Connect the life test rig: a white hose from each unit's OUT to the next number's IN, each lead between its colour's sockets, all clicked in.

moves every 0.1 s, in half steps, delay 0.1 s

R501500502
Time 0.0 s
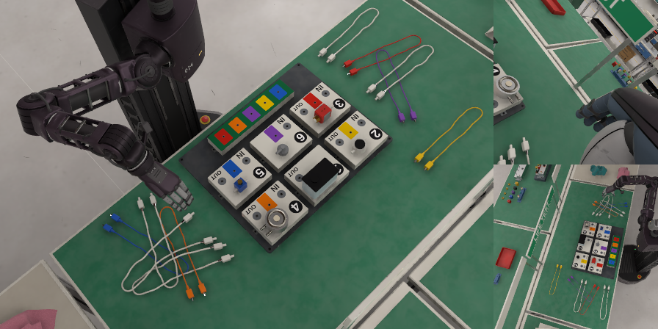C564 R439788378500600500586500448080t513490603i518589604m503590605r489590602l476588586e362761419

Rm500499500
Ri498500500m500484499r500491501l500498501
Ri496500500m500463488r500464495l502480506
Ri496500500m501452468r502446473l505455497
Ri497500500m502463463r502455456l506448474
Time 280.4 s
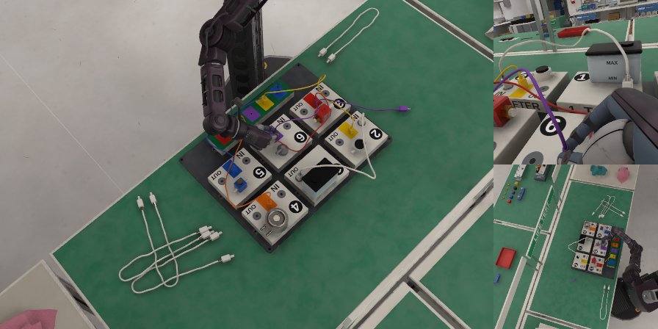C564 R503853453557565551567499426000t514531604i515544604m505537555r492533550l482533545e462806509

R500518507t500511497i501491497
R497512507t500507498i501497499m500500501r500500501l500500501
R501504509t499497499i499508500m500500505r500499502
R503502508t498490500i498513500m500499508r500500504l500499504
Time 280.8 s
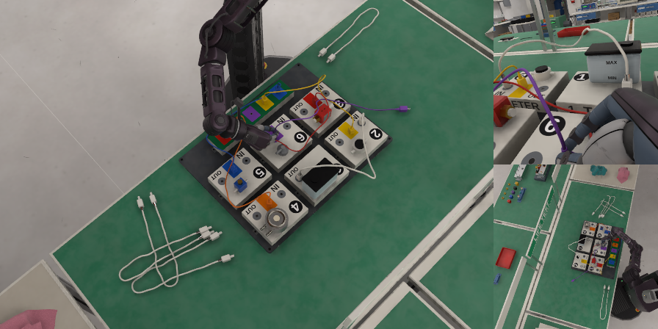C564 R502853453557565551567500426000t515530604i516545605m505537554r492534549l482534544e462806509

Rt498488500i498514500m500500507r500500504
Rt499491501i498513501
Ri499505500
R504492502t500499500i499501500r500500502l500500501
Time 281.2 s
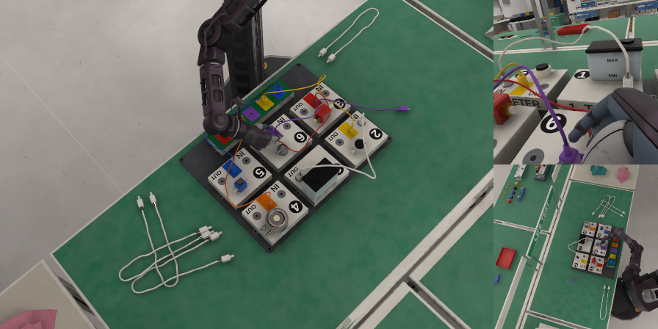C564 R502853453556565551567501426016t513519604i513560605m505537562r492533553l482533548e461806510

R503486501l500500501
R494474494i500499500l500500501
R486458486r500500501l500500502
R478440474501500502500
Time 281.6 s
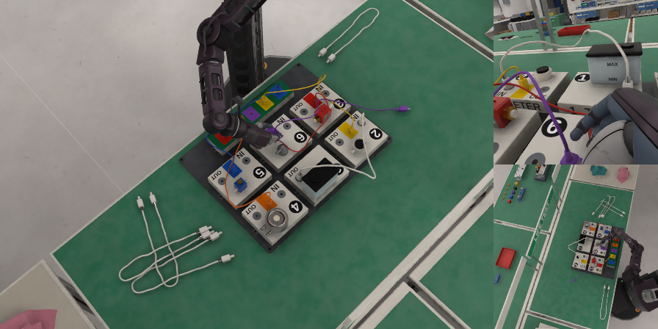C564 R502850453556565551567501426016t513519604i513560605m506537562r492533555l482533549e460805510

R481428472505498504500e491448465
R528428481514498510500
R583440497521500517500
R618464507519502521500e506478477
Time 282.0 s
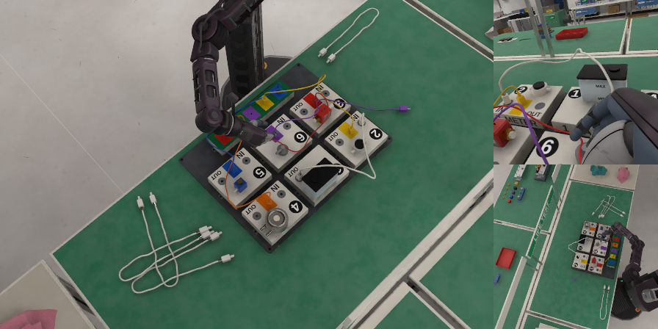C564 R501836447553565555568507427016t513519604i513559605m506537562r492533555l482533550e458795505

R628488508515506522500e523504470
R631496501511508519500e540526466
R629498495505512518500e552534460
R631498487500516517500e556524455
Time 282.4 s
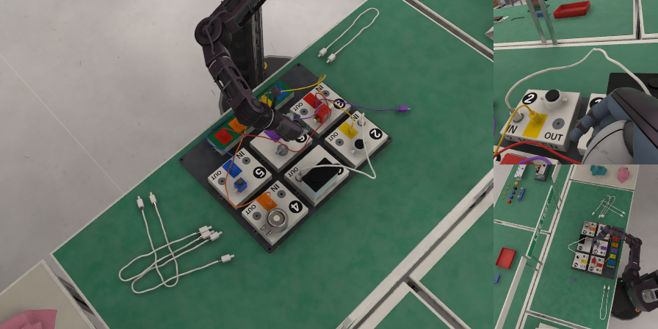C564 R529832448544566561562527426016t513519604i513559605m506537562r492533555l482533550e465796497

R628498479496520515500e564520452
R625496474491522511500e565508449
R625496467487526509500e565492446
R621498462484530506500
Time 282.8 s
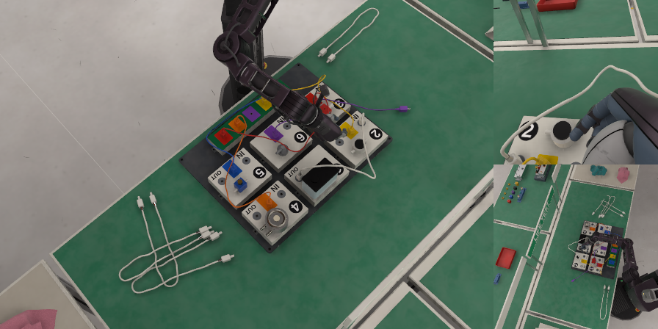C564 R553831444544572553550530419016t513519604i513559605m506537562r492533555l482533550e475798489

R618500457482534502500
R613500453479538497500
R608502449476540492500
R595506448475542488500
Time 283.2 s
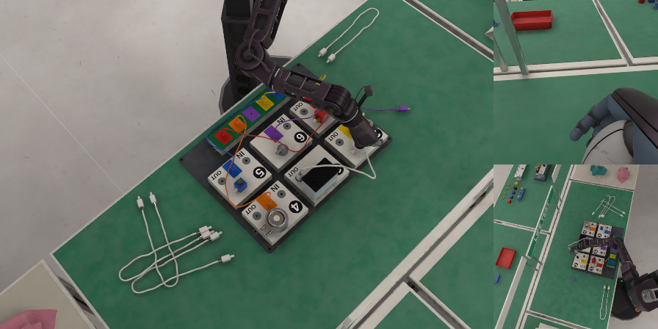C564 R579831435553578533529520406016t513519604i513559605m506537562r492533555l482533550e491794478

R579508452477540484500
R553498467483530485500
R528486484489520491500
R510490493494510494500
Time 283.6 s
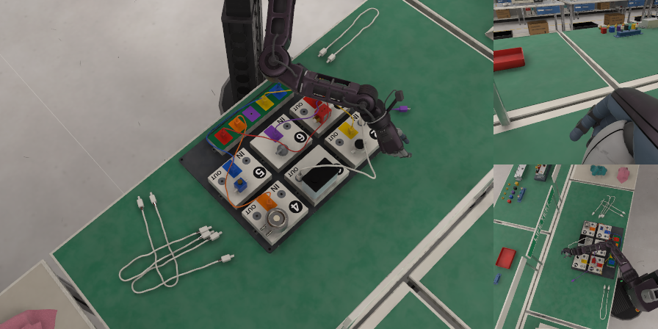C564 R597831424566575505504503400016t513519604i513559605m506537562r492533555l482533550e505796475

R502496499
hold
hold
hold
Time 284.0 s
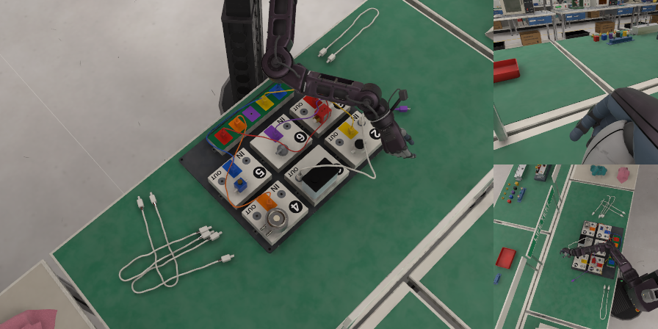C564 R598830423568573500500500400016t513519604i513559605m506537562r492533555l482533550e507798476

hold
R498500504
R498502504
hold
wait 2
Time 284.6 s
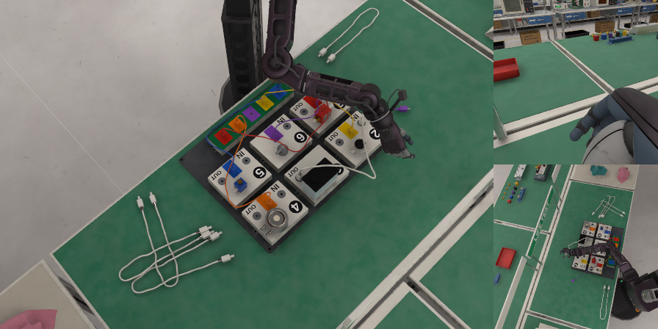C564 R598830423568574500500500400016t513519604i513559605m506537562r492533555l482533550e506799476

B500503500
B500513500
B500526499
B500540499
R501492512 B500550499
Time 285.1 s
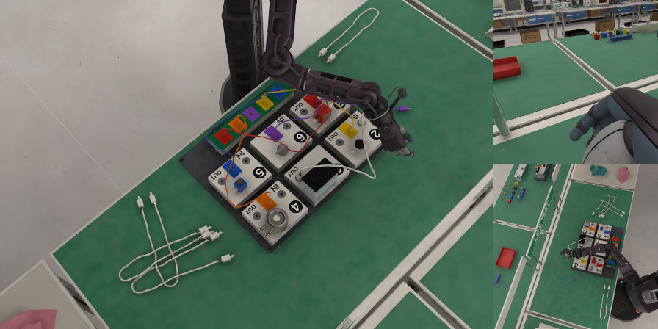C564 R598831430568573500500501400016t513519604i513559605m506537562r492533555l482533550e507799486

B500558499
B500562499
B499563499
B499560499
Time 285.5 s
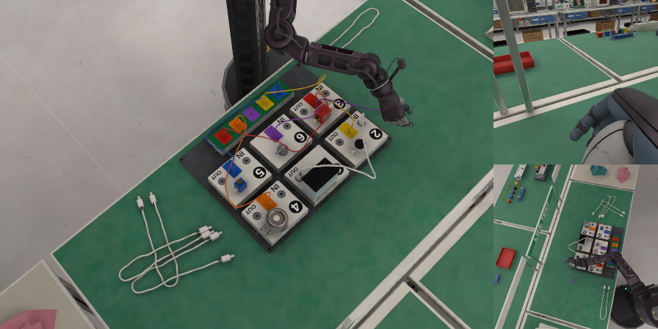C564 R601830452568574500500500400016t513519604i513559605m506537562r492533555l482533550e509799505

B500554499
B500545499
B500534499
B500522499
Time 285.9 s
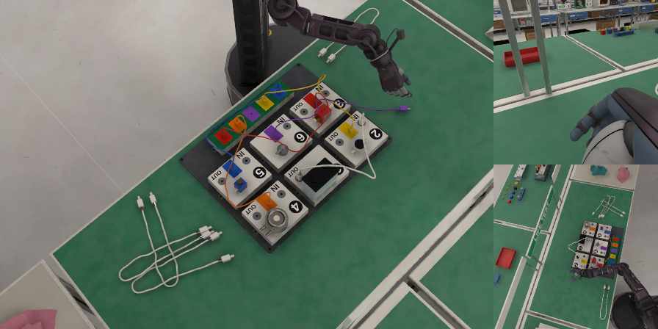C564 R603830476568573499499500400016t513519604i513559605m506537562r492533555l482533550e512798528

hold
hold
hold
hold
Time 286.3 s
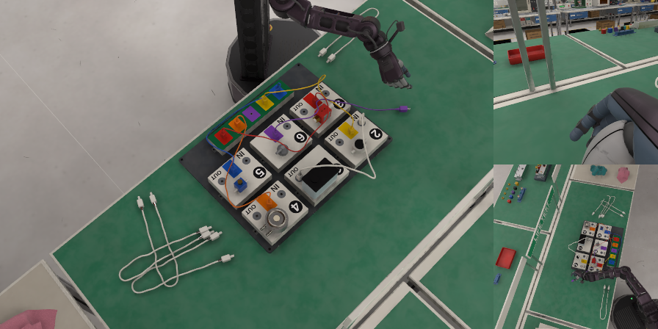C564 R603831480568573500499500400016t513519604i513559605m506537562r492533555l482533550e513798534

hold
hold
hold
hold
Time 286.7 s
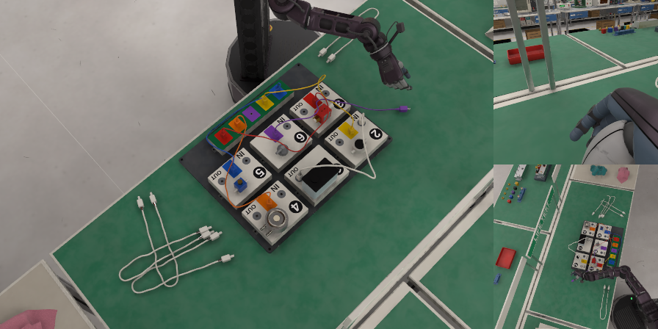C564 R603830480568574500499500400016t513519604i513559605m506537562r492533555l482533550e512799534

R503532501
R506564501
R506592501
R503608501
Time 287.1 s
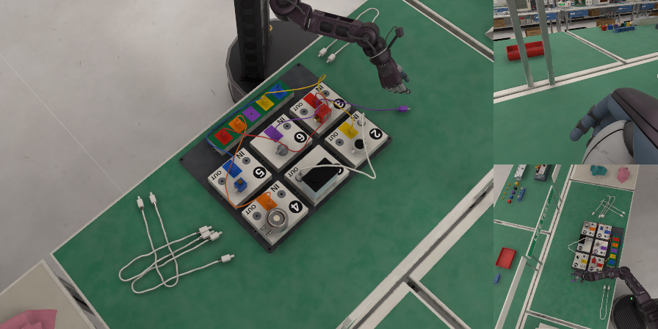C564 R604837480568573500499500400016t513519604i513559605m506537562r492533555l482533550e514802535

R501602502
R499582503
R499546503
hold
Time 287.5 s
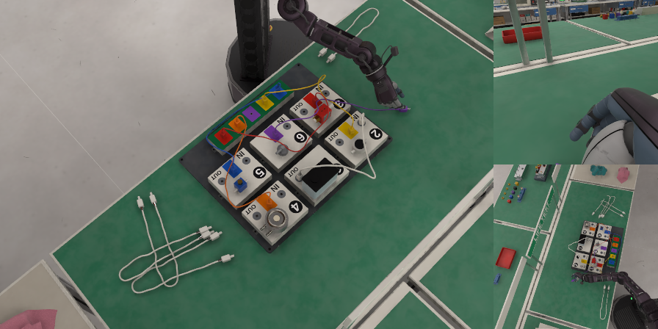C564 R604859480568574500499500400016t513519604i513559605m506537562r492533555l482533550e521813542

R499498503
hold
R501500502
R507514500498498501500
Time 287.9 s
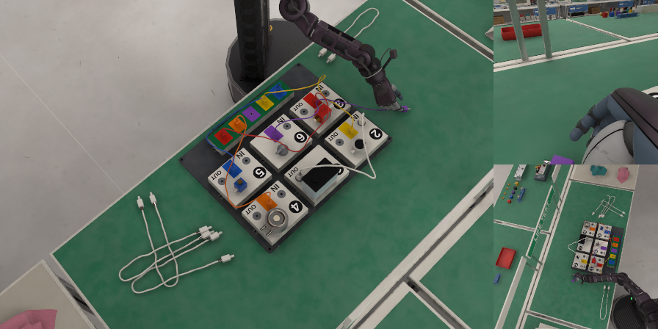C564 R604860480568573500499500400016t513519604i513559605m506537562r492533555l482533550e521813542

R513530501499498503500
R509534503
R505528504
R499516503
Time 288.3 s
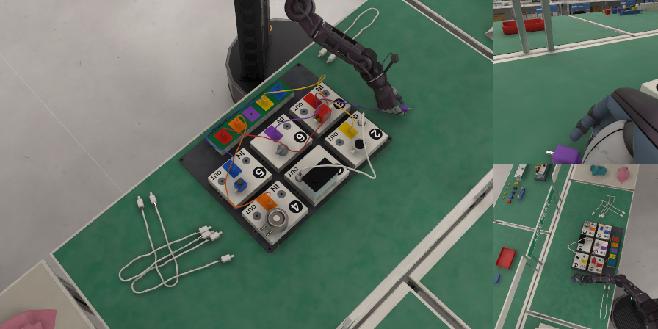C564 R606867480567574500500500400016t513519604i513559605m506537562r492533555l482533550e526815543

R499506503
R499502503
hold
hold
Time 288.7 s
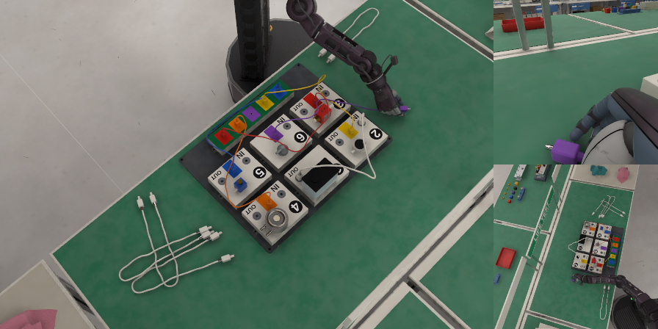C564 R606868480567574500500500400016t513519604i513559605m506537562r492533555l482533550e526816544

hold
hold
hold
R498496501
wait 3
Rt500504500i500497500
hold
Rt500504500i500496500
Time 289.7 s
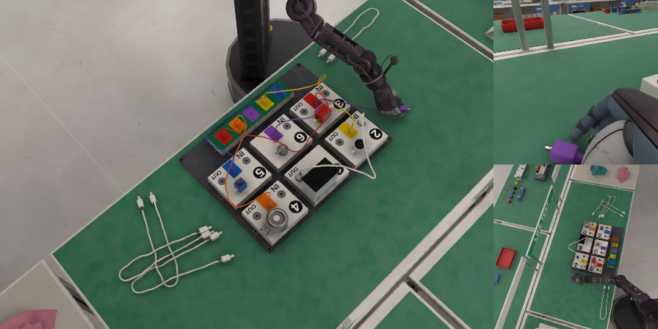C564 R606867480567574500500500400015t513520604i513559605m506537562r492533555l482533550e526815544

Rt500504500i500496500
hold
Rt500503500i500496500
Rt500503500i500496500
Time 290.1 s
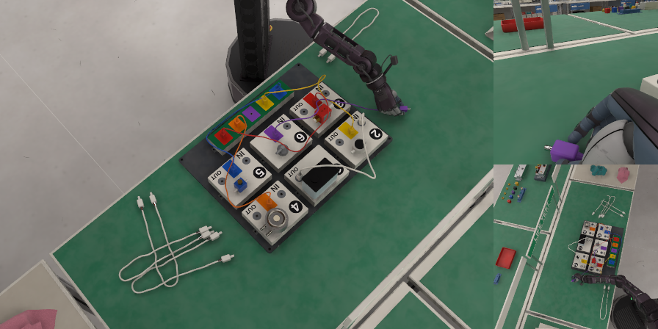C564 R606867480567574500500500400008t513525604i513554605m506537562r492533555l482533550e526815544

Rt500504500i500496500
Rt500501500i500499500
Rt500505498i501495498l501500499
Rt501509497i502490497m500500497r500500498l501500498
Rt501512496i502488496
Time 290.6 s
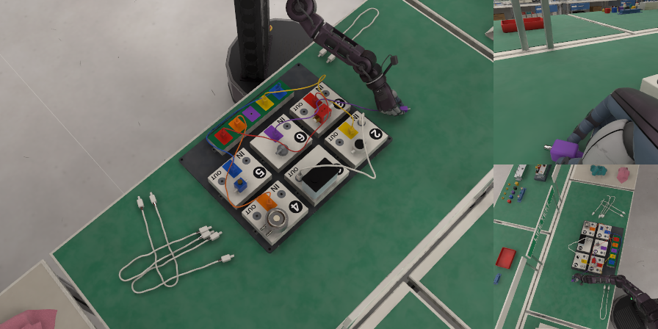C564 R606867480567574500500500400005t513527604i513552605m506537562r492533555l482533550e526815544

Rr500500497l501500498
Rt501512496m500500497l500500498
Rr500500498
Rm500500497r500500498l500500498
hold
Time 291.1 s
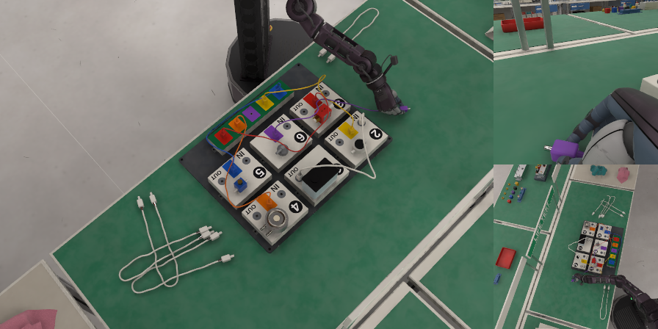C564 R606867480567574500500500400004t513527604i513551605m506537557r492533552l482533547e526815544

R499482503499496503500m500500498r500500498l500500498e490482485
R496452508500490507500e473462470
R486422514498482516500m500500498r499500498l500501498e452432453
R475400527496470527500
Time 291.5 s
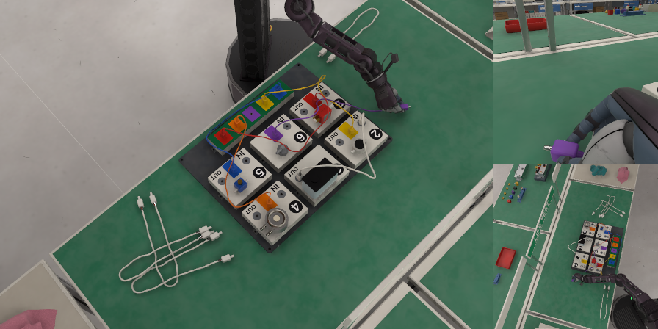C564 R605861480564577503505500400004t513527604i513551605m506537555r492533550l482533545e520808538

R465392538496462534500
R466392550496460534500m500501498r500501499l500501499e445386462
R464394558494460533500e447440490
R458398562488458532500
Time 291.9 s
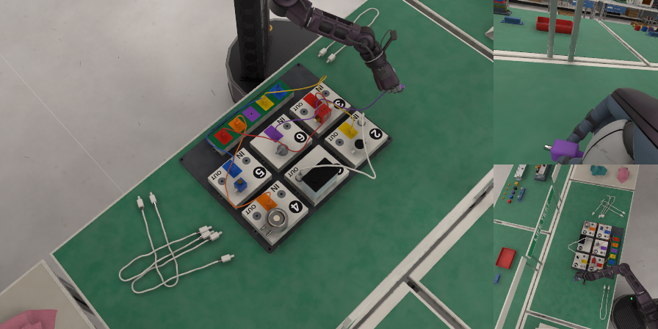C564 R597839488543590513530500405004t513528604i513551605m506538553r492534548l482534543e508787530

R449412563485456532500
R444434567482456534500
R444460567479456533500t502511497r500501499
R445482566478456532500
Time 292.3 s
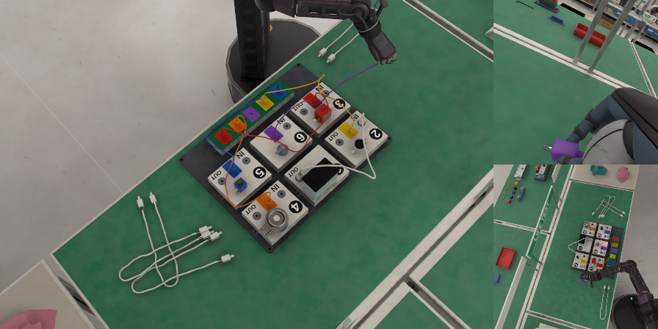C564 R587824500520597512555499417004t513528604i513551605m506538552r492534548l482535543e500786532

R449496563474456530500
R454500557472456526500
R464500546474460522500
R474500537476466518500e480512516
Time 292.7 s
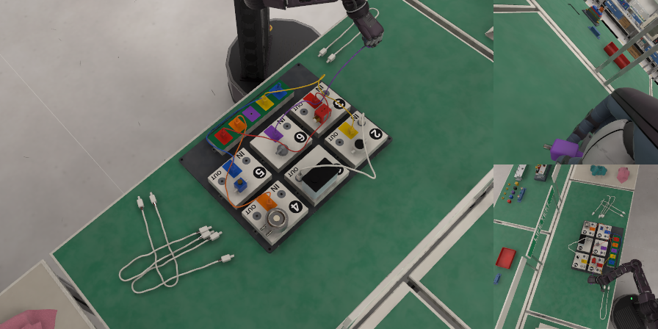C564 R574822513496600492581499441004t513527604i513551605m506538552r492535547l482535543e489787537

R484500523483476514500e486512512
R495500511
hold
hold
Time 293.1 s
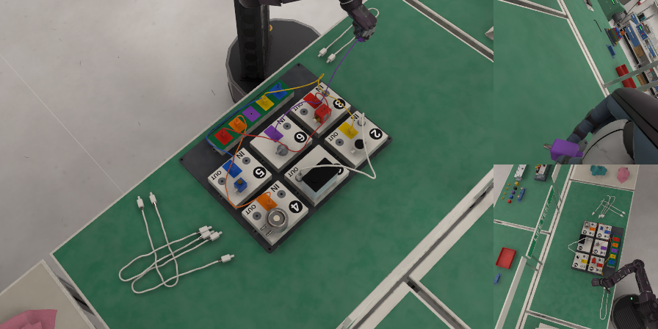C564 R571822517490598481589500454004t513527604i513551605m506538552r492535547l482535543e488789538

R501498502500500500500
R501498502 B498497496
B493488484
B485476468
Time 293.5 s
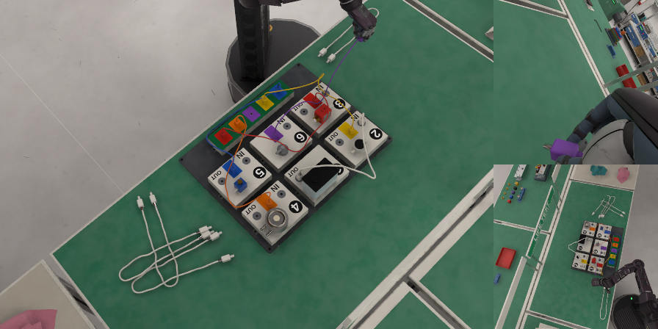C564 R570822516490598481588500453004t513527604i513551605m506538552r492535547l482535543e484789537

B478465452
B473457441
B469453435
B469453435
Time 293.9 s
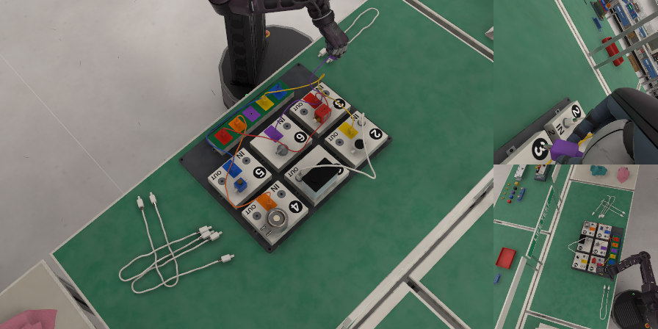C564 R543822498488598483582500442004t513527604i513551605m506538552r492535547l482535543e463789530

B471457440
B477464450
B484474464
B492487481
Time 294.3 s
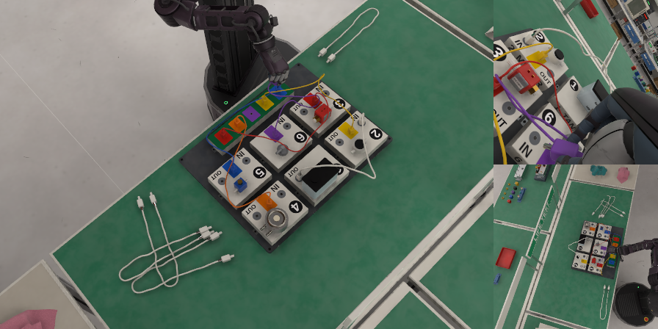C564 R500822478486598486570500429004t513527604i513551605m506538552r492535547l482535543e428789524

hold
hold
hold
hold
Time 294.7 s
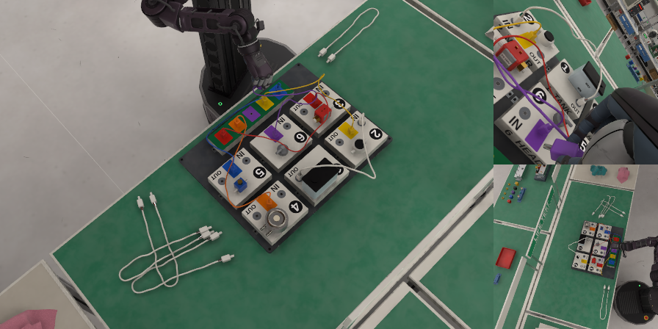C564 R494822477484598486568500427004t513527604i513551605m506538552r492535547l482535543e422789524

hold
hold
hold
R504498502498498501500
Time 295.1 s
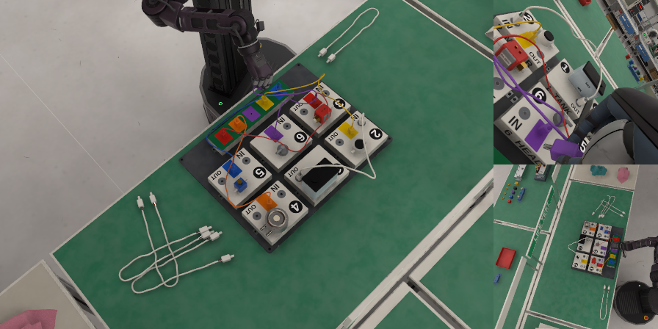C564 R493822476485598486568500426004t513527604i513551605m506538552r492535547l482535543e422789524

R501498502495486503500
R497496502493472507500e493510514
R495496503488460508500e491520523
R493496504484454508500e489526529
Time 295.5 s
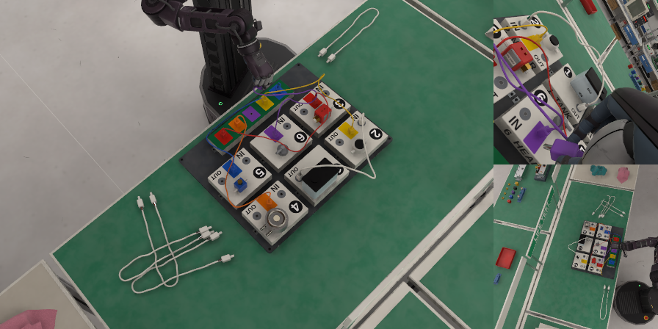C564 R492822476484597480577500437004t513527604i513551605m506538552r492535547l482535543e420791527

R492496506482450510500e489534534
R489498505481448508500e494540538
R488500503480448506500e496544541
R486502505479448505500e494532538
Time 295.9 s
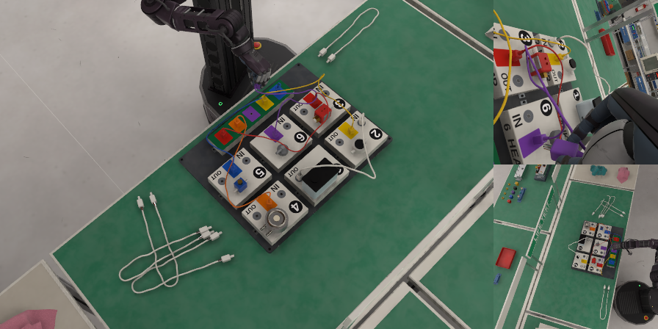C564 R490821476490592462595498469004t513527604i513551605m506538552r492535547l482535543e419799535

R486502505479448502500e496530537
R485502503481446501500e498524530
R487502502480446499500
R487508502479446497500
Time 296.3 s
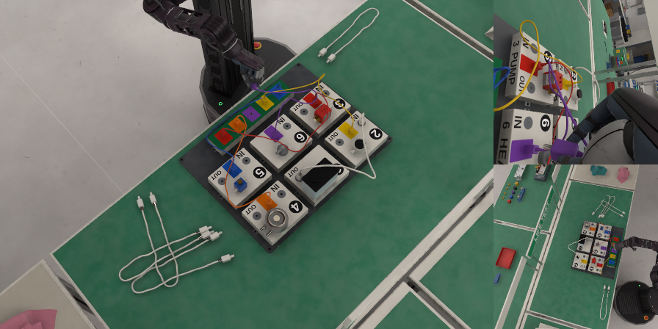C564 R488821476504586450600497503004t513527604i513551605m506538552r492535547l482535543e418803540

R484538501479448495500
R486572500481448493500
R487598499482448491500
R490606499483450490500e528536498
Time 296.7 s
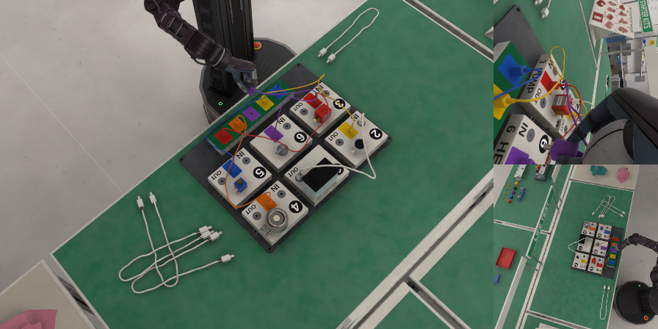C564 R484832476532576444589495545004t513527604i513551605m506538552r492535547l482535543e420809545

R494594502487460492500t500511496r500501500e521522488
R497572502491472494500e512506482
R499540503e505498487
R501512502e501496494
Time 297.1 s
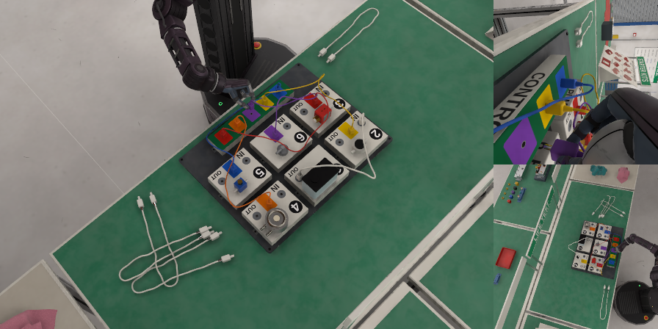C564 R483850476551569449574494567004t513527604i513551605m506538552r492536547l482535543e423812542

R501500502498500501500
hold
R503500501
hold
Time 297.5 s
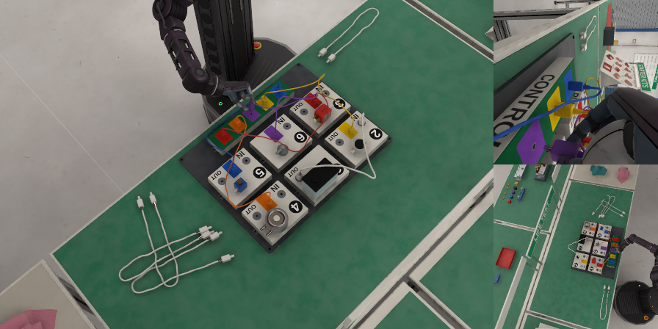C564 R483851476551569449574495567004t513527604i513551605m506538552r492536547l482535543e423812542

R500506500496500498500
R500510500494500494500
R501512502
R503512501
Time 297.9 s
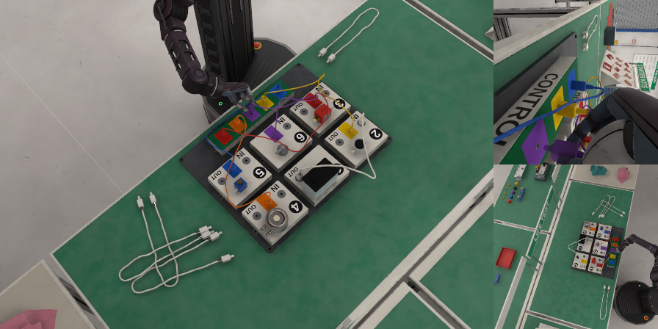C564 R483852476553566447574494567004t513527604i513551605m506538552r492536547l482535543e424813544

R500512500
R500510500
R501508502
R503510501
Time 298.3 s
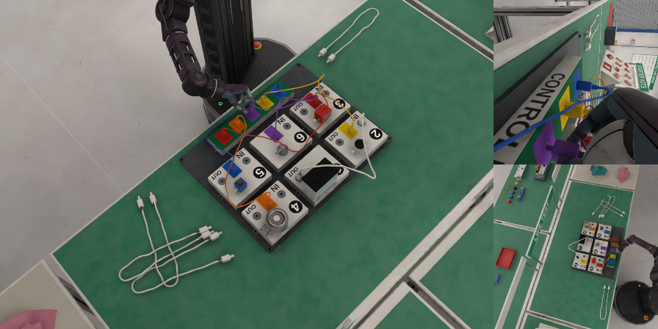C564 R483854476553566447574494567004t512528604i513551605m506538552r492536547l482535543e425814543

R502508499t503511497i502488496
hold
hold
hold
